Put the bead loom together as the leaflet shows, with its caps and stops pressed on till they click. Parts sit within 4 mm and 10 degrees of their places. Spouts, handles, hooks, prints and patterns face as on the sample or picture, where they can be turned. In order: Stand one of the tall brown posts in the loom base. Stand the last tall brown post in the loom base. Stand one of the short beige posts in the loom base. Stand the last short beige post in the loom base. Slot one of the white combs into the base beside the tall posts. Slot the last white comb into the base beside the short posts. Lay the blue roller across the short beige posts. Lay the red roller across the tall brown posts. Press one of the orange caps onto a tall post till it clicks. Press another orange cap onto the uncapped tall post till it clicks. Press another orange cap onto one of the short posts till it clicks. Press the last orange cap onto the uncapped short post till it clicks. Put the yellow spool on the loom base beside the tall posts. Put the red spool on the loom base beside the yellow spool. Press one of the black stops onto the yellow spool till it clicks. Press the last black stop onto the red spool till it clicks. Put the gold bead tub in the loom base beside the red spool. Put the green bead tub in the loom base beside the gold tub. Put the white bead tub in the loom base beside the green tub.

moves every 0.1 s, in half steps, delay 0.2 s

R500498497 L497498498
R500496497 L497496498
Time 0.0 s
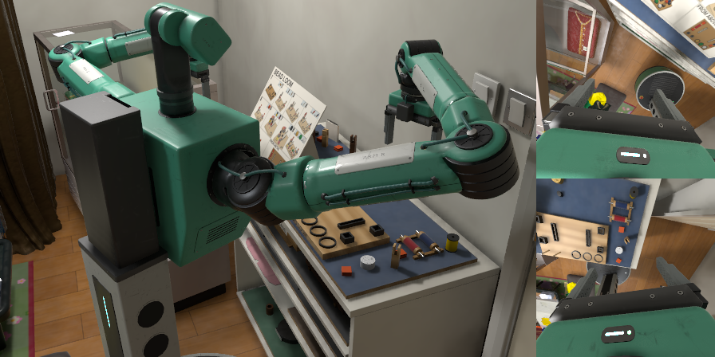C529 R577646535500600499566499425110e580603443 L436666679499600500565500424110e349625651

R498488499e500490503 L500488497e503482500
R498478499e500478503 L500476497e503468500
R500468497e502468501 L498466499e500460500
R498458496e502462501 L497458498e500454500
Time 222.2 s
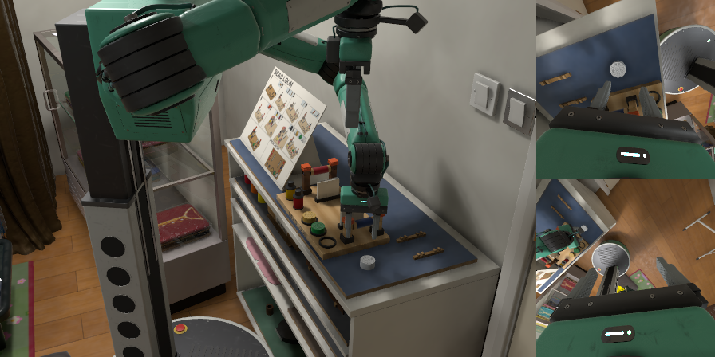C529 R532592467499600499486499401110e464549405 L553707535499600500401499514053e545623624

L502524500
L498516502498500500500
L498508502
hold
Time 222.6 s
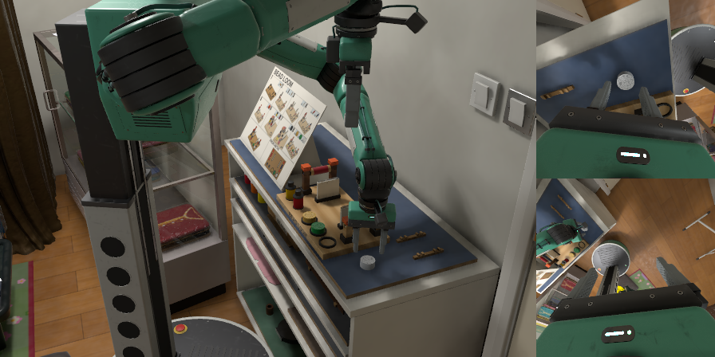C529 R532592467499600499486499401110e464549405 L556714532499600500401499516053e544626619

hold
L498500504
L500514504
L500530504
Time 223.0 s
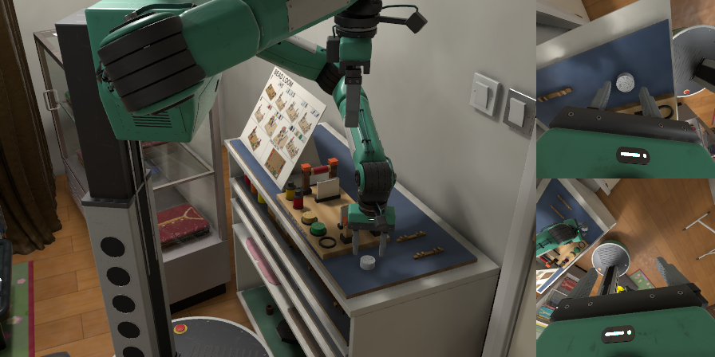C529 R532592467499600499486499401110e464549405 L556716532499600499401499516053e544627619

L498534502500502498500
L498530502
L498518502
hold
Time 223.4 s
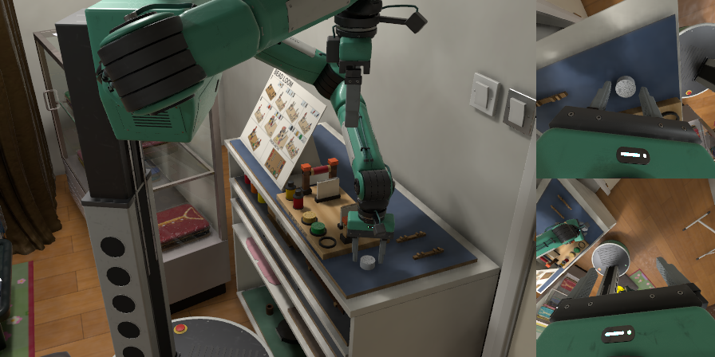C529 R532592467499600499486499401110e464549405 L556722532500600500401500516053e542630618

hold
L498496502500500500480
hold
hold
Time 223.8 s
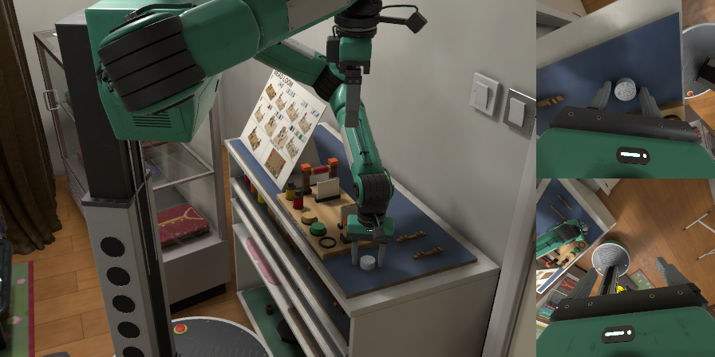C529 R532592467499600499486499401110e464549405 L556724533500600500401500516053e542631617

hold
hold
L498498502500500500496
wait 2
L496484502
L490466501500502500500
L474456503500512500500
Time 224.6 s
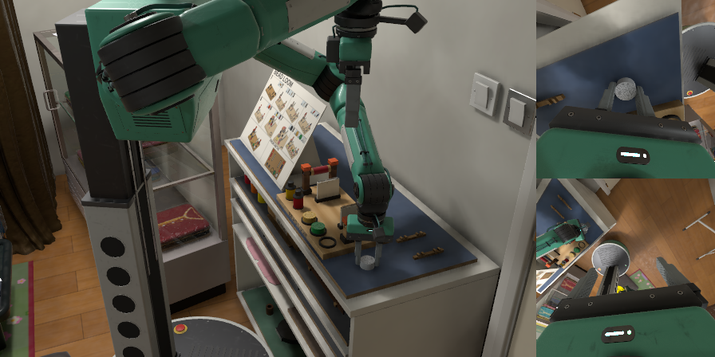C529 R532592467499600499486499401110e464549405 L556724532500600500401500516036e542631617

L451454507500520500500
L430456515500526500500e512476523
L419458522500532500500e510478525
L426466537500532502500e507480533
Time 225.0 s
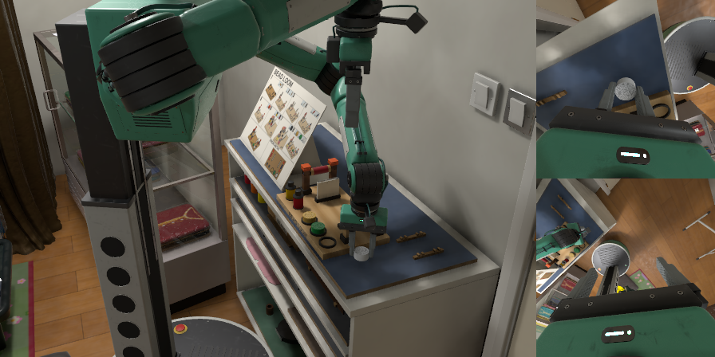C529 R532592467499600500486499401110e464549405 L550715533500600500403500525036e544627621

L439474546500530502500
L462484555500530502500
L480492558500530500500
L493502550500524500500
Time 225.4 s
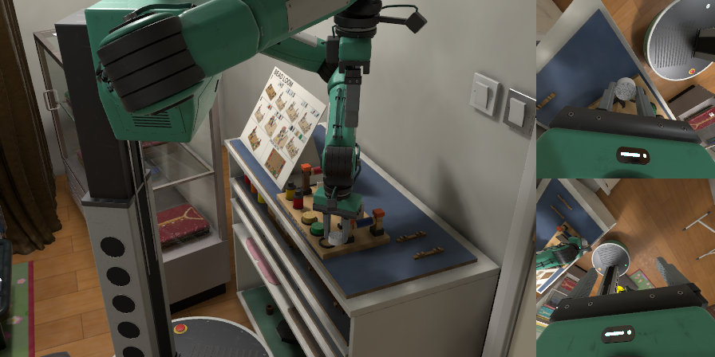C529 R532592467499600500486499401110e464549405 L535708540500600499412500547036e545622628

L498512536500516500500
L498518518500508500500
L497524508
L498526502
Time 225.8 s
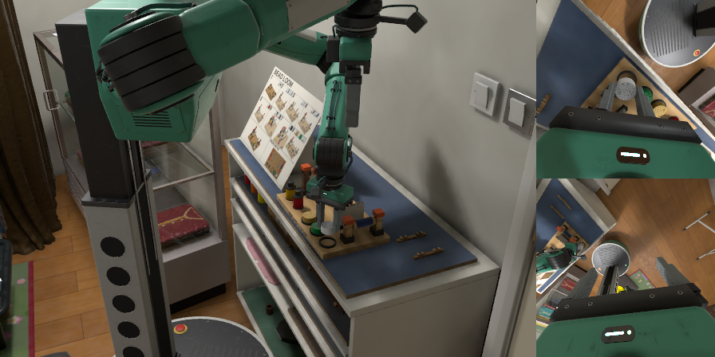C529 R532592467499600499486499401110e464549405 L533708550500600499421500562036e545620637

L500522502
L500512502
hold
L498500502
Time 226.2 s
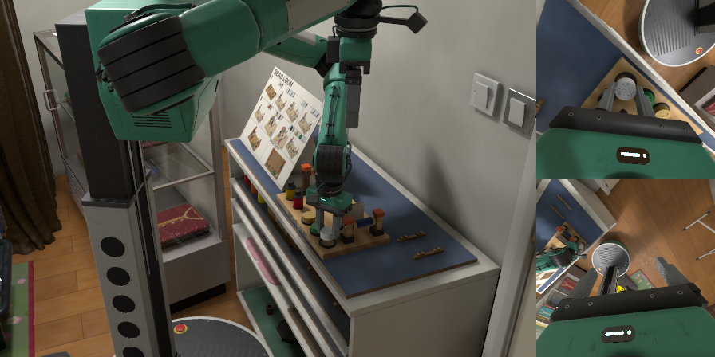C529 R532592467499600500486499401110e464549405 L532714551500600500422500563036e544623637

hold
hold
hold
hold
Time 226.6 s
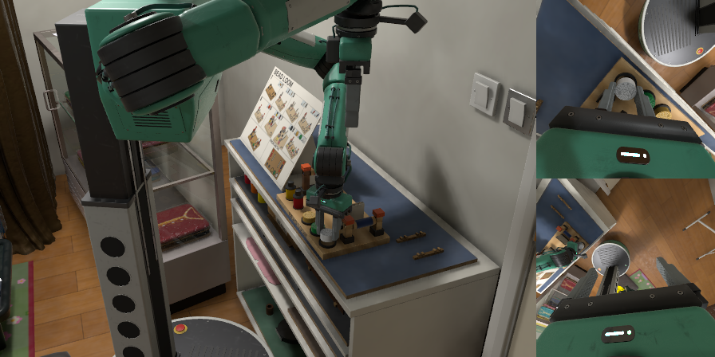C529 R532592467499600499486499401110e464549405 L532714551500600499422500563036e544623637

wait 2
L500500502
L500504502502500498500
L500506504
L500508502
L500508502
L498508502
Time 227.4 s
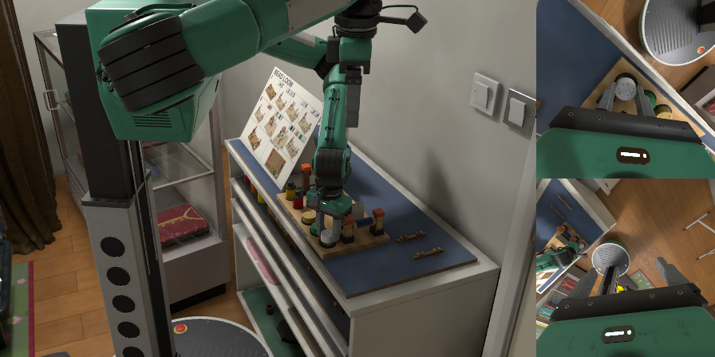C529 R532592467499600499486499401110e464549405 L533716551500600500422500563036e544624636

L498508502
L498508502
L498506502
hold
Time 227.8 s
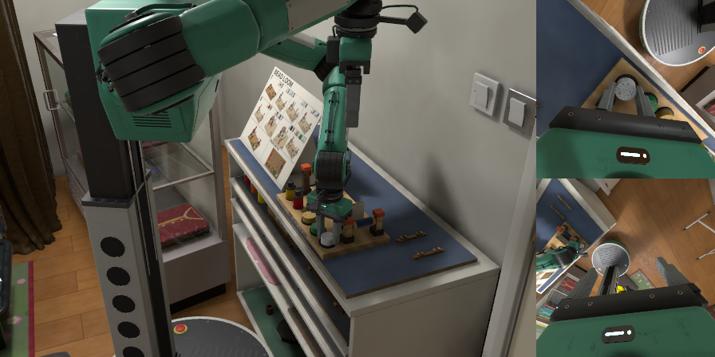C529 R532592467499600499486499401110e464549405 L533718551500600500422500563036e543625636

hold
L498500504500500500511
hold
hold
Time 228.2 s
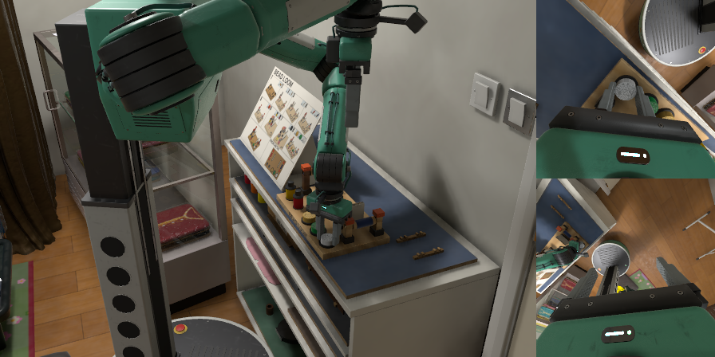C529 R532592467499600499486499401110e464549405 L533718551500600500422500563036e543625636

L500498502
L500494502e505492494
L498482502
L496464500500500500513
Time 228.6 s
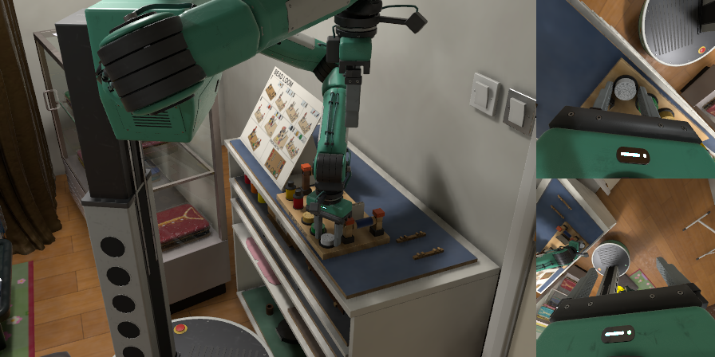C529 R532592467499600499486499401110e464549405 L533719551500600501422500563047e543625636

L492442497
L484426494
L475418491500502500500
L471412491500502502500
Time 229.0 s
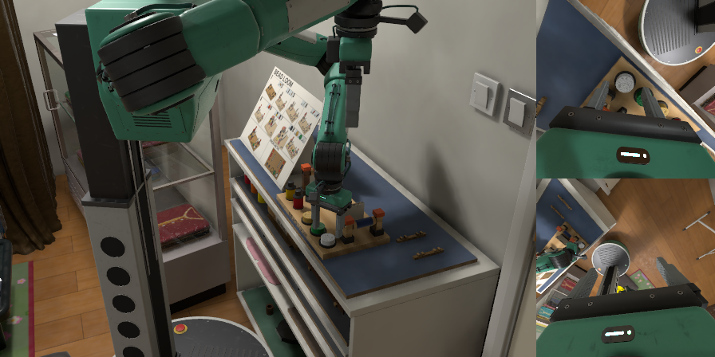C529 R532592467499600499486499401110e464549405 L532709551500600501422500563060e545621636

L475410493e516454498
L482410496
L492416501
L499428506
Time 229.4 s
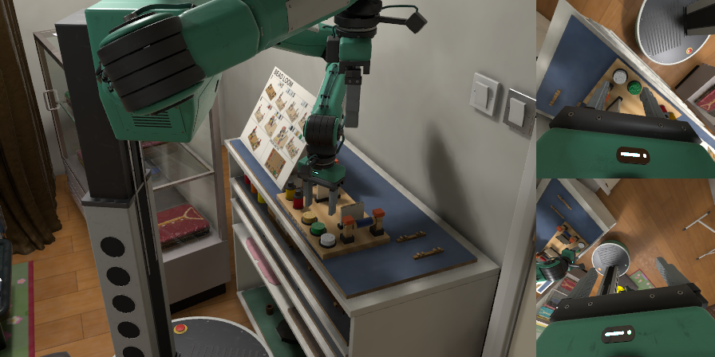C529 R532593467499600499486499401110e464549405 L526690549500600500423500563060e548612636

L504448504
L502466502
L500484502500498500500
L500494502
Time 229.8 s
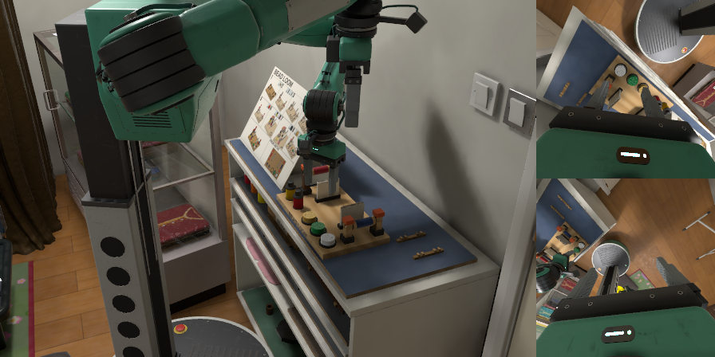C529 R532592467499600499486499401110e464549405 L527676549500600501423499563060e550604638

hold
hold
hold
hold
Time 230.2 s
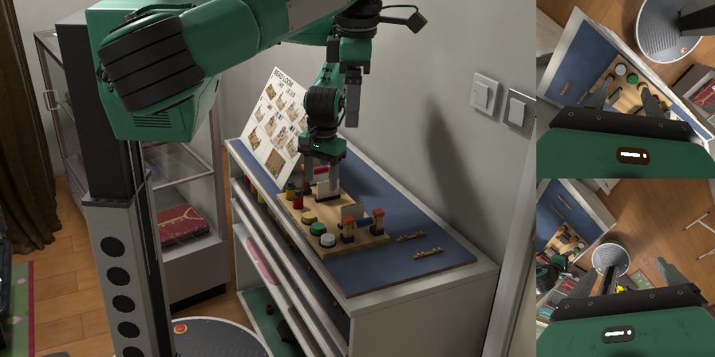C529 R532592467499600499486499401110e464549405 L527675549500600501422499563060e550603638

hold
hold
hold
hold
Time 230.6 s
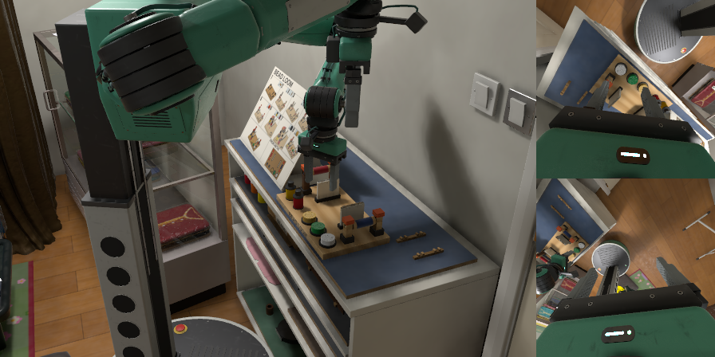C529 R532592467499600499486499401110e464549405 L527675549500600501422499563060e550603638

hold
hold
hold
hold
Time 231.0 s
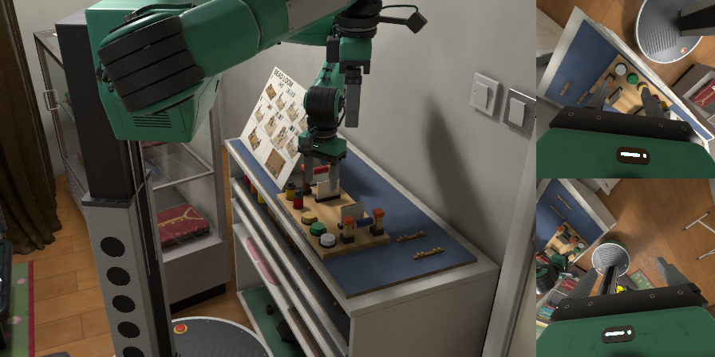C529 R532592467499600499486499401110e464549405 L527675549500600501422499563060e550603638

done
